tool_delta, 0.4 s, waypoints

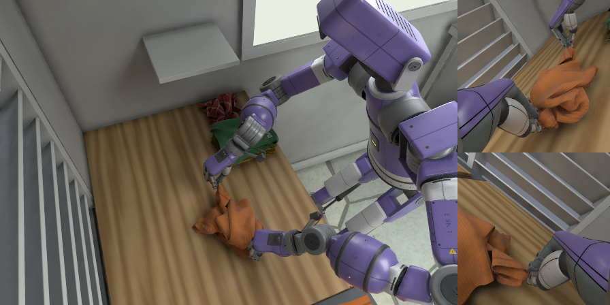R -46 955 631, -13 99 -6, -89 -14 -44, 0, tips 14 42 124, 23 53 126, 5 42 122, -13 47 122. L 88 961 405, -17 99 4, 96 17 -23, 0, tips 16 -41 125, 22 -55 127, 4 -48 124, -13 -47 122. Base. Camera 1823, 0 78 62, 100 0 0

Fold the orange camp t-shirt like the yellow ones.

R444499500500500500500t508543472i495469483m501492494r500501500 L532452509500500500500t506455472i496530485m501511493r500500500 B484515539
